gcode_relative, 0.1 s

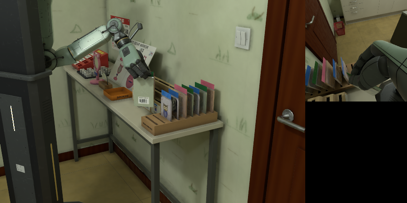R 241 -401 1073, 40 -46 -80, -89 -40 -22, 0, tips 20 40 149, 26 52 139, 7 55 139, -13 49 80. Base. Camera -1076 -1073 1472, 84 42 -34, 44 -90 -1

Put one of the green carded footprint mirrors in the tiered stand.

G91 G1 X16.2 Y13.6 Z2.7 A0.1 B0.0 C7.9 S0.0
